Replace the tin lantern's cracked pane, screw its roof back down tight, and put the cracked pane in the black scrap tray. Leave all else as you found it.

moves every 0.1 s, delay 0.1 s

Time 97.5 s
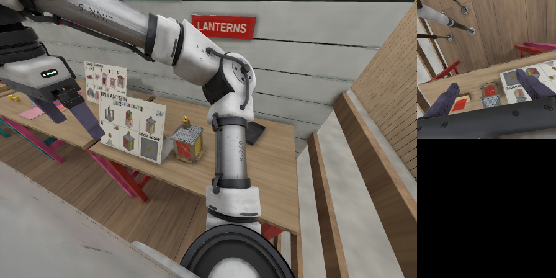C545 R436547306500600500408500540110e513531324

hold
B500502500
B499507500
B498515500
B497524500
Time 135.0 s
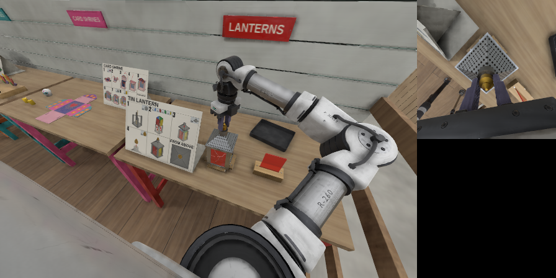C546 R519596363500600499572500570026e579555299

R500498500501444500500e500498499
R500498500501444500500e499496499
R500498500501444500500
R500498500501444500500e500500500
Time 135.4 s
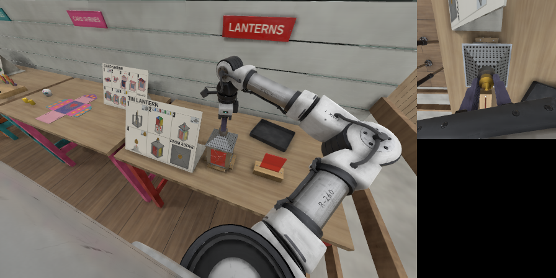C545 R519596363500600500503500600026e579554298

R500497500501444500500e500497499
R500497500501444500500
R500497500501444500500e500499499
R500497500501444500500e500496498
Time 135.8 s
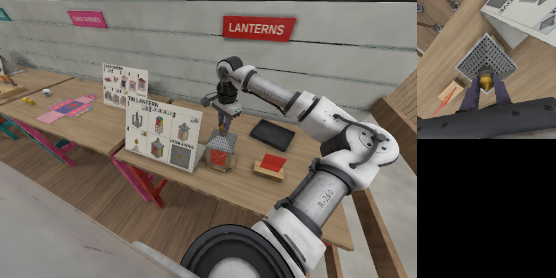C546 R519596363500600499432500573026e580555299

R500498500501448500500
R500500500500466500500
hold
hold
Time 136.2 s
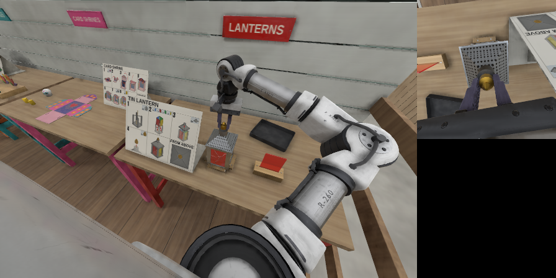C546 R519595363500600500403500523026e580555299

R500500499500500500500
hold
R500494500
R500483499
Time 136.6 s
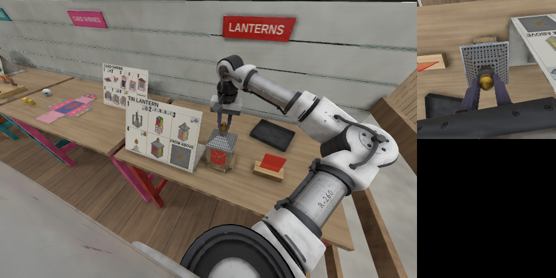C545 R519596363500600500403500522026e580555299

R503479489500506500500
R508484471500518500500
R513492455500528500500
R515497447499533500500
